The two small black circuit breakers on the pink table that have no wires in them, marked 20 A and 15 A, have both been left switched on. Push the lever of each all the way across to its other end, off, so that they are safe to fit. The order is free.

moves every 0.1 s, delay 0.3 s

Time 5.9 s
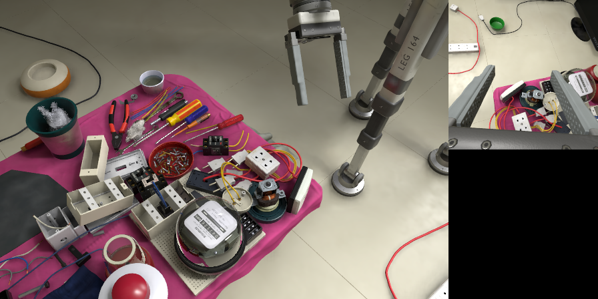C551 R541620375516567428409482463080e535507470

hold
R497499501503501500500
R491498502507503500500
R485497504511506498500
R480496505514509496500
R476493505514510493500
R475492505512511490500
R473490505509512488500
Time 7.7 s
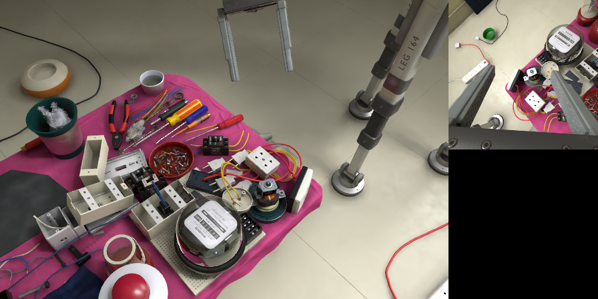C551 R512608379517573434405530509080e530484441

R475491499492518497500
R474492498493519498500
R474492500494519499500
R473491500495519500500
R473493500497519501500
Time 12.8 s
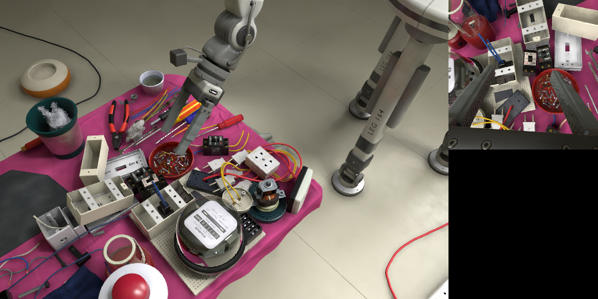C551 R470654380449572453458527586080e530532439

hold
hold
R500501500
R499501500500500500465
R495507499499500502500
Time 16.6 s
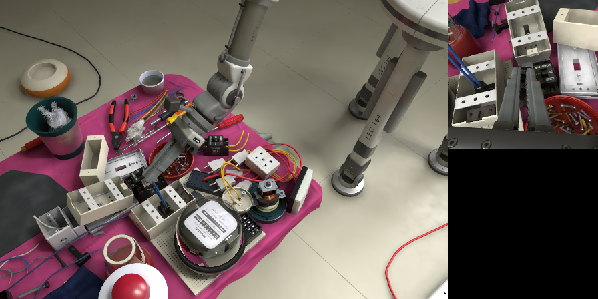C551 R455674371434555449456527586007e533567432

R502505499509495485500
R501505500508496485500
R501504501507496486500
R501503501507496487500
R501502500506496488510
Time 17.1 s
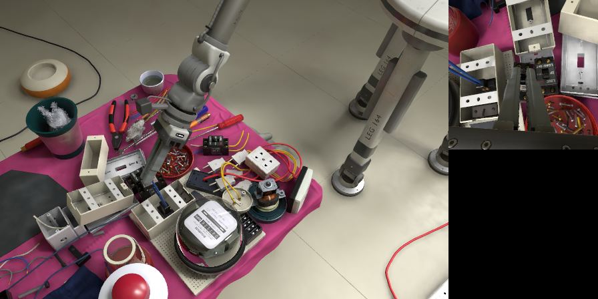C551 R454674370455576454456526586007e533569439

R501501500504497492507
hold
hold
R501501500501500500500
hold
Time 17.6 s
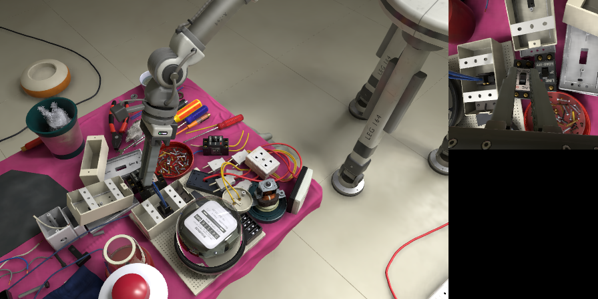C551 R454675371475588459456527586014e536578432

hold
R500501500
hold
hold
hold
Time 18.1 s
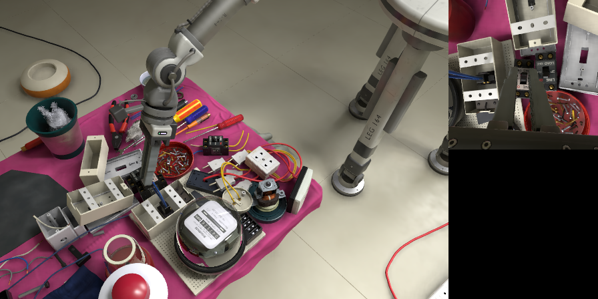C551 R455675371475588460456526586014e537578431

R498491501500500502500
R495483503499499505500
R493480505496498510500
R496486504492496514500
R499489506491495516500
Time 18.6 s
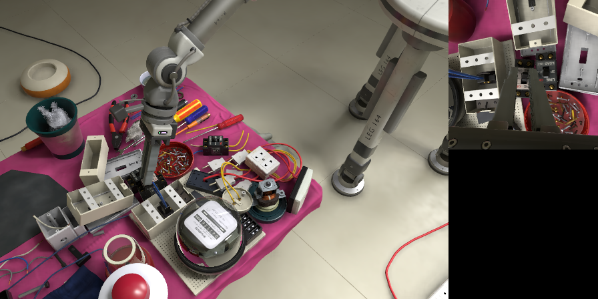C551 R454673371474588460455526586014e536577432

R501492508491494517500
R503496510493495518500
R506500512494497519500e497483508
R507504512497499519500
R505508514502503518500
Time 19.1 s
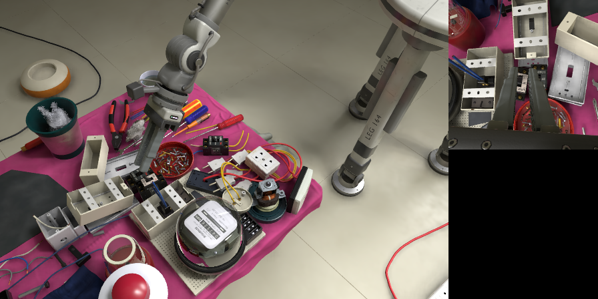C551 R453667374457573448443523579014e533569450

R501507511505505515500
R498505508506506512500
R498504504504504506500
R499502501
hold
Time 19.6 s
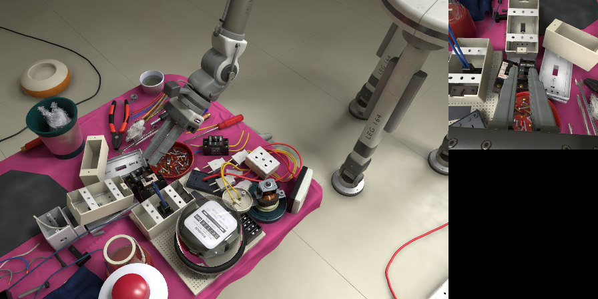C551 R455669380436558449440504580014e531560443

hold
R494505495496500506500
R489510492492500512500
R488515491491500513500
R489511492492500511500
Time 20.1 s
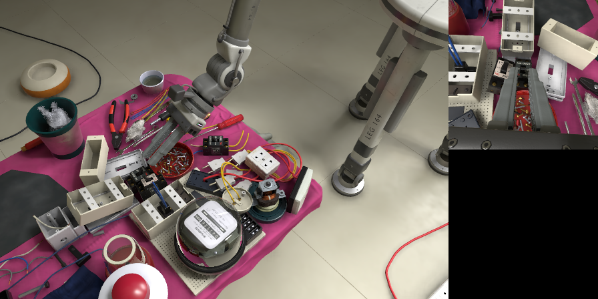C551 R455670381433557452442500582014e531560438

R492510494495500507500
R496506497
R498503498
hold
hold
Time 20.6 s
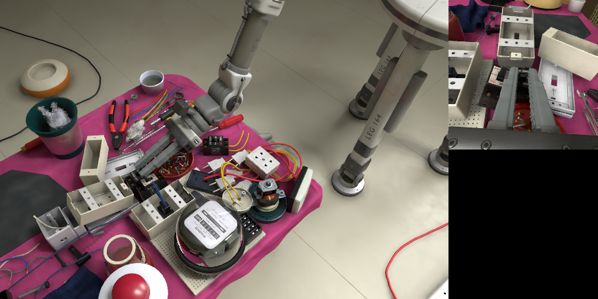C551 R449676377424538447442500582014e537579437

R501502500500500499486
hold
hold
hold
hold
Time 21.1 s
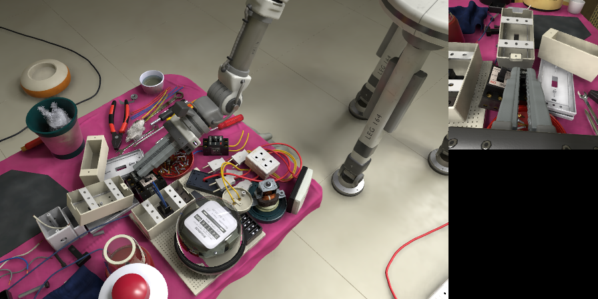C551 R449676377424537447442500582008e537581436

R501503500502500498500
R501504500504500495500
R500504500506500492500
R500505499508500489500
R500505499510500487500
R500505499511500485500
R501505499511500485500
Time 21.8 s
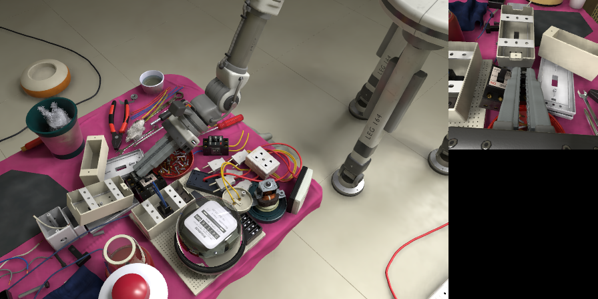C551 R449676377426543448442500582007e536578436

R501505499510500485500
R501505499510500485500
R501505500511500485500
R501505500511500486500
R501504500510500486500
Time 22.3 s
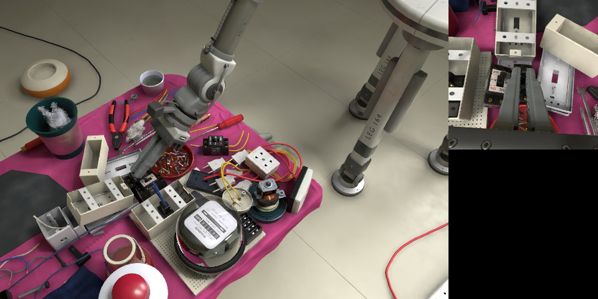C551 R448676376439567457442500582007e534568431

R501503500509500488500
R502502500508500489510
R502501500505500493507
hold
hold
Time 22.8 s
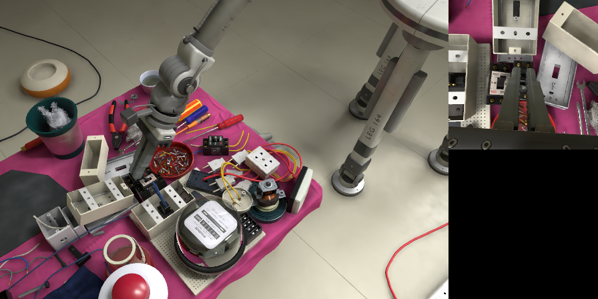C551 R448677376457585470442500582007e535571427

hold
hold
R500492500
R500482499500500500540
R502467501501501502540
R508460503502502503540
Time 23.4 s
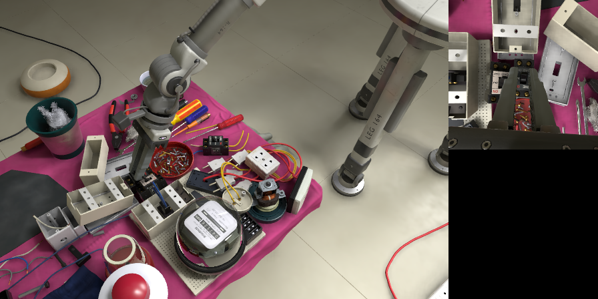C551 R448677376462589474442500582014e537574424

R518454509503502504540
R527456513503502504536
R530463515503502503500
R526474513503503502500
R516487508502502501500
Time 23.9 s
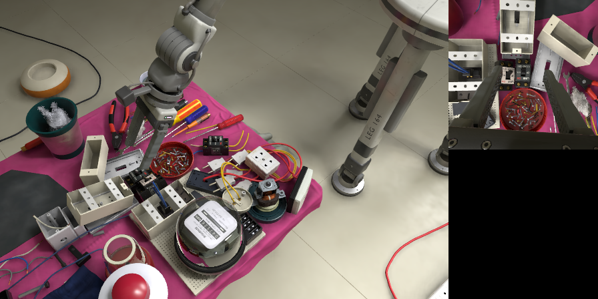C551 R453659378457587477444495583066e532548425

hold
hold
hold
hold
hold
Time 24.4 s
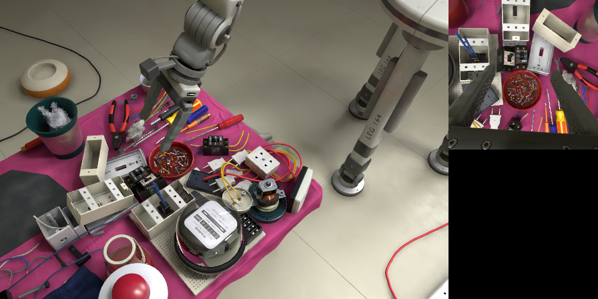C551 R461649382454586481447490584080e538526414

hold
hold
hold
hold
hold
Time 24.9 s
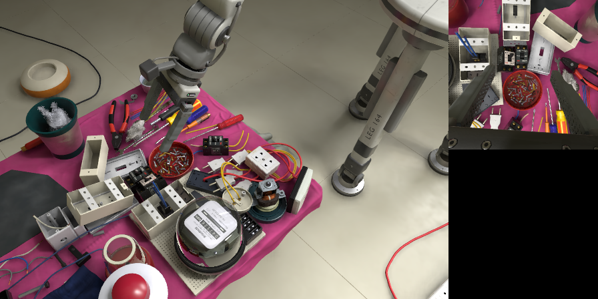C551 R461650382454587481447490584080e538526414

hold
hold
hold
hold
hold
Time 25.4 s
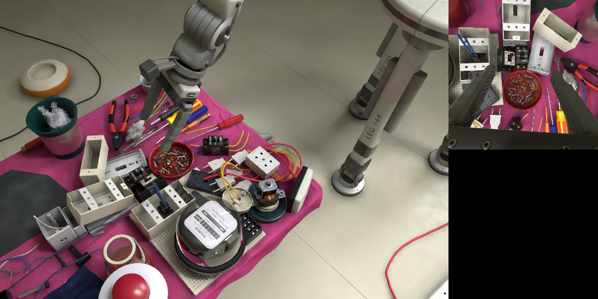C551 R461650382454587481447490584080e538526414

done
